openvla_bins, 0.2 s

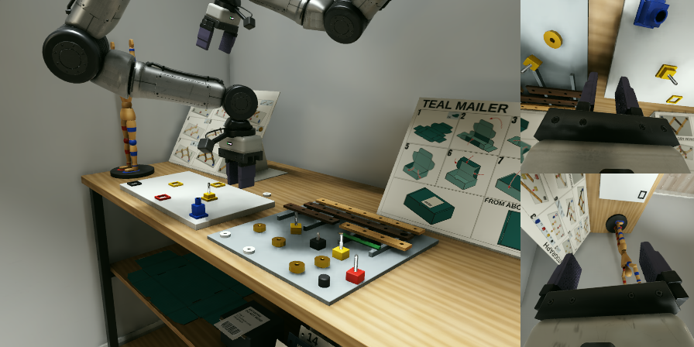R -128 -359 1139, -34 87 37, -50 16 -85, 94. L -44 15 905, 1 97 25, -63 -19 75, 31. Camera 336, -1 -97 -25

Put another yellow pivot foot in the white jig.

128 128 128 128 128 128 255 158 139 95 128 131 129 84
